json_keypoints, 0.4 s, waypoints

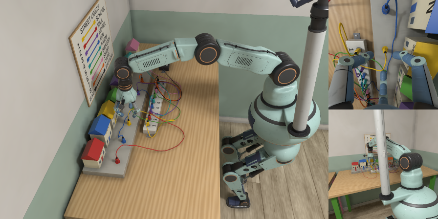R 642 168 874, 1 0 -100, 87 -50 1, 56, tips 0 -34 147, 29 17 147, -35 21 146. Base. Camera 331 1077 1790, 11 -71 -69, -99 -13 -2
{"arm": {"points": [640.6, 167.3, 994.3, 609.0, 186.5, 874.1, 674.7, 149.0, 874.6], "thumb": [0.0, -33.6, 146.8], "index": [28.6, 16.8, 147.0], "middle": [-34.9, 20.9, 145.8]}, "base": [0.0, 0.0, 0.000]}

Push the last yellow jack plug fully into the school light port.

{"arm": {"points": [568.0, 166.9, 1061.0, 537.6, 185.2, 940.9, 600.2, 149.5, 941.2], "thumb": [0.0, -33.6, 146.7], "index": [29.1, 17.2, 146.9], "middle": [-29.8, 16.7, 146.9]}, "base": [-0.1, 0.0, 0.000]}
